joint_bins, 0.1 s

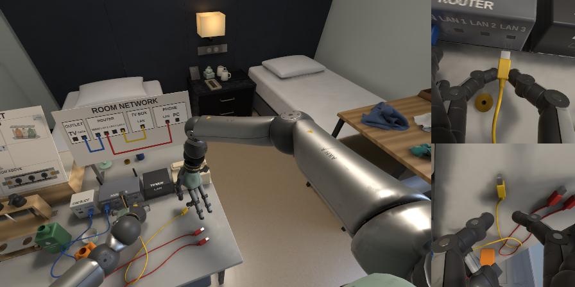R joints 79 17 -103 63 -65 18 -74, 569 -54 860, -19 29 -94, -85 -53 0, 22, tips 0 -21 145, 23 102 129, 0 19 147, -23 102 129. L joints 24 31 -61 98 13 -63 146, 608 134 828, 71 4 -70, 5 -100 -1, 8, tips 0 14 144, 23 -78 145, 0 -12 146, -23 -79 145. Torso joints 808. Base. Camera 134 -26 1541, 70 -24 -68, -33 -95 0

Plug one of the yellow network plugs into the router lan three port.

128 128 128 128 128 128 128 44 128 128 128 128 128 128 128 128 128 128 128 128 130 126 127 126 130 127 127 0 128 128 128 128 128 128 128 128 128 128 128 128 128 128 128 128
